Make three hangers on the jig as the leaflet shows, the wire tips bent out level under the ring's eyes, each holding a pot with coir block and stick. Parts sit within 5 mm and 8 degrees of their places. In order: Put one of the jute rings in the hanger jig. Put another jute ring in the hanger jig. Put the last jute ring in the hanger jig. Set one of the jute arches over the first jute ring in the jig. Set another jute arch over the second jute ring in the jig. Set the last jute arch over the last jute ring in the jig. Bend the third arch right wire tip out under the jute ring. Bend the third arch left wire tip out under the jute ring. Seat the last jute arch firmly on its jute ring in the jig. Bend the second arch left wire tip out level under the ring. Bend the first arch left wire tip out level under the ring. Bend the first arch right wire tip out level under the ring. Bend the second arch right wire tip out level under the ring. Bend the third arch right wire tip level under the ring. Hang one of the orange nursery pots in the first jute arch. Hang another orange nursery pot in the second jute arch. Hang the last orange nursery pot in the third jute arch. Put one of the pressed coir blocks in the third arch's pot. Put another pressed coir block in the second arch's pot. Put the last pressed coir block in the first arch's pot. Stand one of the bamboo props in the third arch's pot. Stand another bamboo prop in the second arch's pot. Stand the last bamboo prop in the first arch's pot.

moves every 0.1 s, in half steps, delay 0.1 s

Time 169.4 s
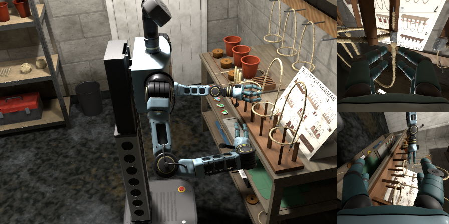C535 R555747537502538592519409537112t519434631i519566631m481566631r481434631e478721477 L597748625597499474526504596021t518519631i519481631m481482631r481519631e469747657

hold
hold
hold
hold
hold
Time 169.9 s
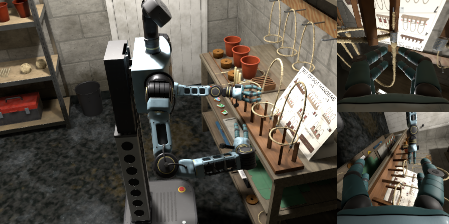C535 R555747537502538592519409537112t519434631i519566631m481566631r481434631e478721477 L597748625597499474526504596021t518519631i519481631m481482631r481519631e469747657

hold
hold
hold
hold
hold
hold
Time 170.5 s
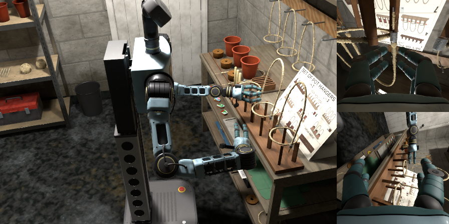C535 R555747537502538592519409537112t519434631i519566631m481566631r481434631e478721477 L597748625597499474526504596021t518519631i519481631m481482631r481519631e469747657

hold
L486496504
L474494506
L464492510
L458492511
L448488514
L437486516
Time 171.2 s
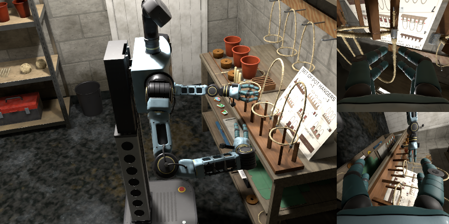C535 R555747537502538592519409537112t519434631i519566631m481566631r481434631e478721477 L591747626597499474526504596021t518519631i519481631m481481631r481519631e462746658

L437484516
L445486514
L464490510
hold
hold
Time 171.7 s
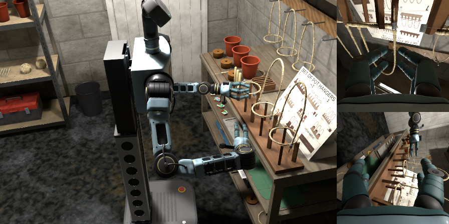C535 R555747537502538592519409537112t519434631i519566631m481566631r481434631e478721477 L580744629597499474526504596021t518519631i519481631m481481631r481519631e453743660

hold
hold
hold
B500503500
B498510500
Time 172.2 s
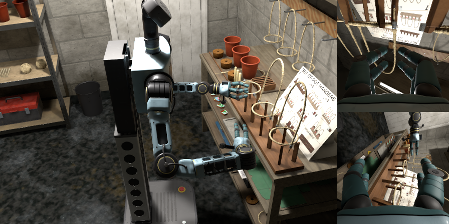C535 R555747537502538592519409537112t519434631i519566631m481566631r481434631e478721477 L580744629597499474526503596021t518519631i519481631m481481631r481519631e452743661

L498500504 B496520500
B494531499
B493540499
B492548499
B490555499
